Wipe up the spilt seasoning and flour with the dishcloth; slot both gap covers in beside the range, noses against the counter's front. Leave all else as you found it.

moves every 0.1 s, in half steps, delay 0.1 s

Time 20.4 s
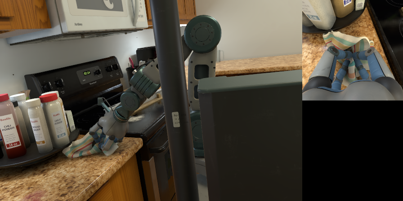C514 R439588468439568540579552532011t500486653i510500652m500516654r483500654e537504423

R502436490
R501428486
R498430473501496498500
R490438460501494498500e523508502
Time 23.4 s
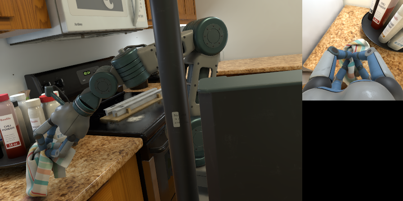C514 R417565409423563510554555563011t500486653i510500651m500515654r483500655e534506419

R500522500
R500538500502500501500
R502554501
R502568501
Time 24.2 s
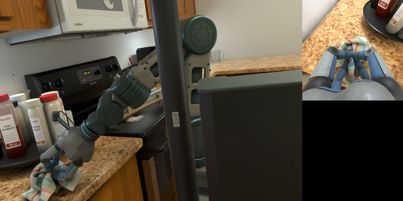C514 R417584409423563511554555564011t500486653i510500651m500515654r483500655e525504415

R489530474e451498489
R481520454e453500477
R474518440e450504468
R469518432
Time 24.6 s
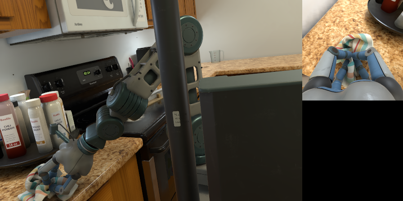C514 R414590403423562511554555564010t500486653i510500651m500515654r483500655e513503412

R468516427
R467516425
R466516429
R461516435
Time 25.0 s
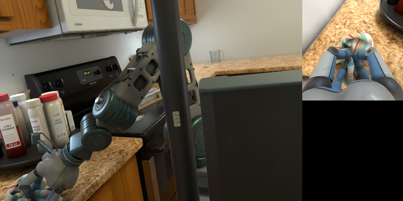C514 R408590390423562511554555564010t500486653i510500651m500515654r483500654e507504405

R457516445
R451516466
R451518489501498498500
R459518518
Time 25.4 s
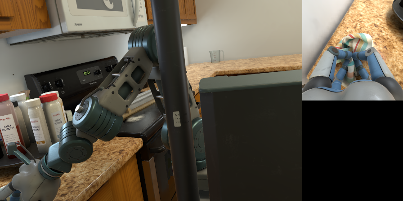C514 R399590380423562511554555564010t500486653i510500651m500515654r483500654e499506396

R472516543
R492516564
R510516575
R523516578
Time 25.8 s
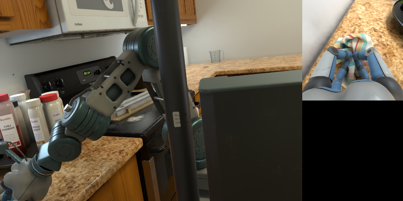C514 R394590386422562511553555564010t500486653i510500651m500515654r483500654e496507399

R532516577
R535516576
R535514576
R536510572
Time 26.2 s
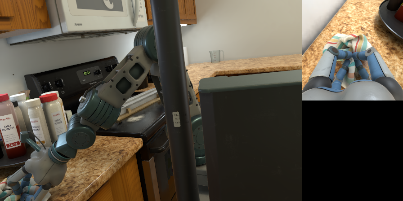C514 R399590400422562511553556564010t500486653i510500651m500515654r483500654e503505408

R538504568
R537486560
R537466549
R537442538
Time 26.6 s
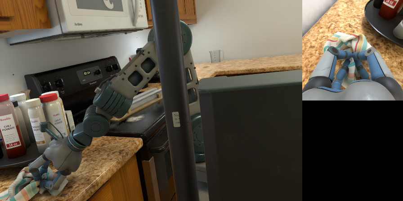C514 R406588414423563511554555564011t500486653i510500651m500515654r483500655e512504417

R538426530
R542424529499504497500
R548432536498510495500
R556442548498514493500
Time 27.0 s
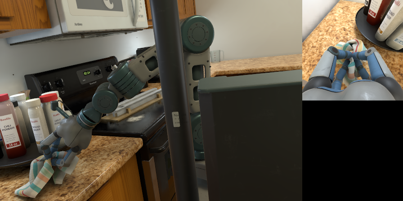C514 R415575421423563512555554564011t500486653i510500651m500515654r483500655e529503423

R564452562497518490500
R571462571496524488500
R574468574496526488500
R568474567498524489500
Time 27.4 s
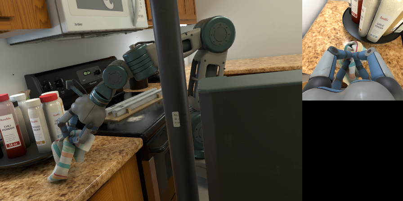C514 R428565433430568520566552555011t500486653i510500651m500515654r483500655e543506427

R558478559498522489500
R542484542497518490500
R528488528498512495500
R514494514
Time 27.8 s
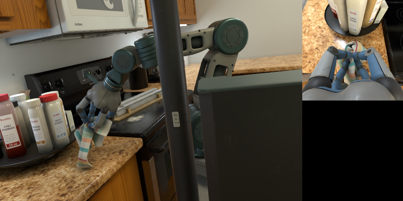C514 R440560445438574528576548543010t500486653i510500651m500515654r483500655e551508428

hold
R499500502501502498500
hold
hold
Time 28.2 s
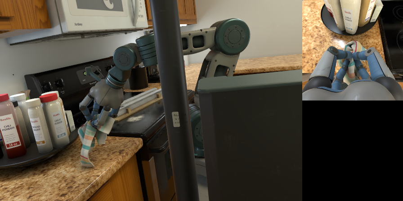C514 R442560447440574529578547541010t500486653i510500652m500515654r483500655e552508428

hold
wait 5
R504500512501504503500
R510500530501506503500
R518500554501510503500
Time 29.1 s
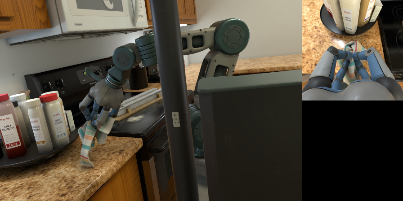C514 R442560449440574531579547540010t500486653i510500652m500515654r483500655e552508427

R520500574502514505500
R526502594504518506500
R531504609506522507500
R532502616506522507500
